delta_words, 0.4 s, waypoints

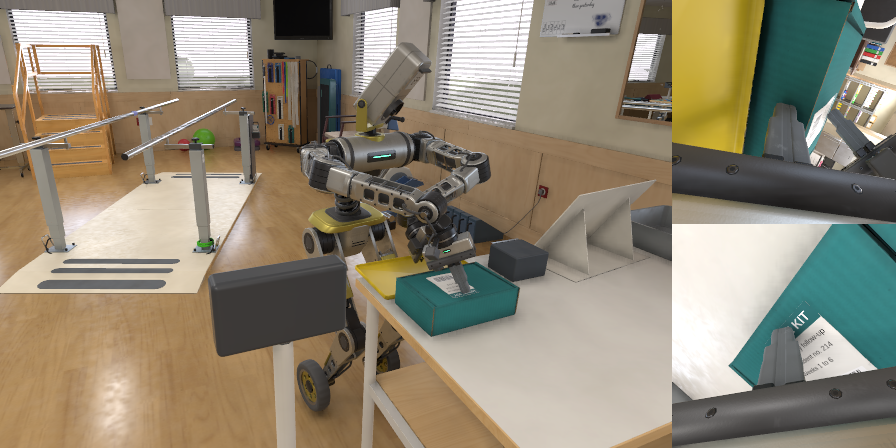R 307 509 944, 43 89 -13, -86 45 25, 0. L 287 545 1092, 35 50 -79, 20 -87 -46, 0. Base. Camera 1399, 0 35 94, 100 -1 0

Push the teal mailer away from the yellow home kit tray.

R left 17 down 6 away 39 tipaway 1 cw 1 tipleft 1 L near 1 tipaway 0 B500500500
